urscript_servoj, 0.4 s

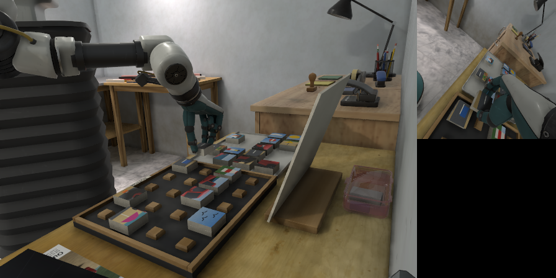R joints -7 32 97 56 -60 -44, 385 -333 71, 1 0 -100, 75 66 1, 40, tips 15 19 124, 24 74 125, 6 74 125, -10 41 57, -22 41 52. Torso joints 450. Base. Camera 211 -995 292, 27 92 -29, 95 -29 -5
servoj([-0.1164, 0.5618, 1.6943, 0.9852, -1.0495, -0.7716])
rq_move(149)
set_thumb([0.015, 0.019, 0.124])
set_index([0.024, 0.074, 0.125])
set_middle([0.006, 0.074, 0.125])
set_ring([-0.010, 0.041, 0.057])
set_little([-0.022, 0.041, 0.052])
set_torso([0.450])
set_base([0.000, 0.000, 0.0000])

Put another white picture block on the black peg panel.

servoj([-0.4636, 0.8885, 1.8131, 1.2668, -0.7350, -0.7724])
rq_move(189)
set_thumb([0.018, 0.050, 0.115])
set_index([0.022, 0.058, 0.122])
set_middle([0.006, 0.060, 0.121])
set_ring([-0.011, 0.044, 0.055])
set_little([-0.021, 0.042, 0.051])
set_base([0.000, 0.000, 0.0001])
